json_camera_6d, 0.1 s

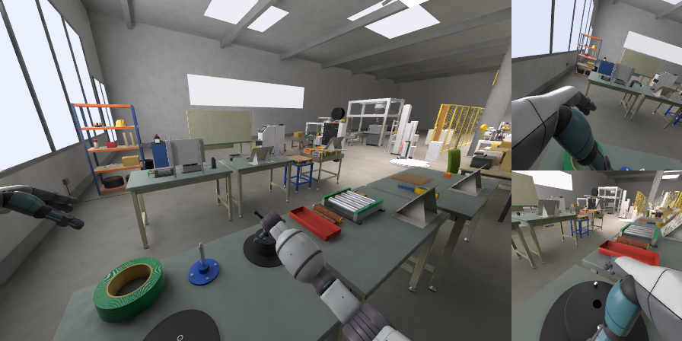R 64 359 971, -33 75 57, 69 -22 69, 119, tips 21 -43 131, 30 160 130, 6 161 131. L -492 112 456, 46 47 76, 76 24 -60, 119, tips 21 14 152, 30 -130 154, 6 -130 154. Base. Camera 739, 0 -95 -30
{"right": {"position": [0.064, 0.359, 0.971], "rotation": [-0.646, -0.622, 0.442, 0.687, -0.221, 0.693], "gripper": 0.119, "thumb": [0.021, -0.043, 0.131], "index": [0.030, 0.160, 0.130], "middle": [0.006, 0.161, 0.131]}, "left": {"position": [-0.492, 0.112, 0.456], "rotation": [0.461, -0.852, 0.250, 0.762, 0.235, -0.603], "gripper": 0.119, "thumb": [0.021, 0.014, 0.152], "index": [0.030, -0.130, 0.154], "middle": [0.006, -0.130, 0.154]}, "base": [0.000, 0.000, 0.000]}

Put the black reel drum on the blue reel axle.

{"right": {"position": [0.063, 0.365, 0.975], "rotation": [-0.650, -0.613, 0.449, 0.687, -0.221, 0.693], "gripper": 0.119, "thumb": [0.022, -0.044, 0.129], "index": [0.030, 0.160, 0.130], "middle": [0.006, 0.161, 0.131]}, "left": {"position": [-0.508, 0.137, 0.473], "rotation": [0.484, -0.839, 0.246, 0.738, 0.242, -0.630], "gripper": 0.119, "thumb": [0.021, 0.013, 0.152], "index": [0.030, -0.130, 0.154], "middle": [0.006, -0.130, 0.154]}, "base": [0.000, 0.000, 0.000]}
